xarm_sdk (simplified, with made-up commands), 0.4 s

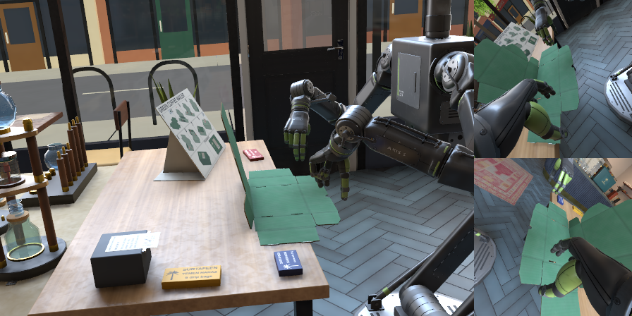R 383 -162 873, 2 3 -100, 34 94 4, 77, tips 15 1 124, 24 92 126, 6 92 125, -10 40 66, -21 39 60. L 374 225 892, 1 -4 -100, -32 95 -4, 77, tips 15 0 124, 24 -91 126, 6 -92 125, -10 -40 66, -21 -39 60. Base. Camera 641 1320 1329, -3 -96 -29, -100 5 -7
right.set_servo_cartesian([382.9, -162.0, 872.6, 177.9, 0.7, 159.8])
right.set_gripper_position(678)
right.move_thumb(15.4, 0.6, 124.4)
right.move_index(23.8, 91.8, 125.8)
right.move_middle(6.3, 92.5, 125.0)
right.move_ring(-10.2, 40.3, 66.2)
right.move_little(-21.4, 39.1, 60.0)
left.set_servo_cartesian([374.2, 224.7, 892.1, -177.5, -0.5, -161.3])
left.set_gripper_position(684)
left.move_thumb(15.2, 0.3, 124.4)
left.move_index(24.0, -91.4, 125.5)
left.move_middle(5.9, -92.4, 125.0)
left.move_ring(-10.2, -40.2, 66.5)
left.move_little(-21.4, -38.9, 60.1)
base.move(0.0, 0.0, 0.0)

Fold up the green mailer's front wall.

right.set_servo_cartesian([366.7, -126.0, 849.1, 178.6, 1.7, 128.3])
right.set_gripper_position(590)
right.move_thumb(14.8, 4.0, 124.4)
right.move_index(23.8, 93.3, 125.6)
right.move_middle(6.3, 88.8, 125.0)
right.move_ring(-9.2, 40.3, 66.2)
right.move_little(-21.4, 39.1, 59.0)
left.set_servo_cartesian([445.7, 156.5, 874.8, -179.5, 0.0, -166.0])
left.set_gripper_position(578)
left.move_thumb(15.3, -5.7, 124.4)
left.move_index(24.0, -91.1, 125.4)
left.move_middle(5.9, -89.4, 125.1)
left.move_ring(-10.2, -40.2, 65.5)
left.move_little(-21.4, -38.9, 59.1)
base.move(0.1, 0.1, 0.0)
